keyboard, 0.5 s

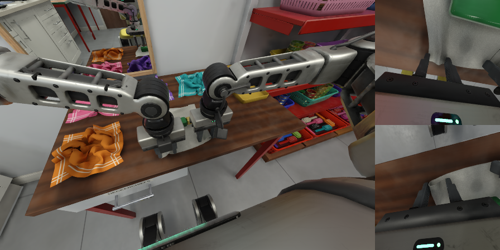R 64 356 247, -2 100 1, -95 -1 -32, 38. L -65 357 189, 0 100 0, 95 -1 32, 35. Base. Head -17 50. Camera 1100, 0 77 64, 100 0 0

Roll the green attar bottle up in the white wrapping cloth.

R> x7 L> d1 x5
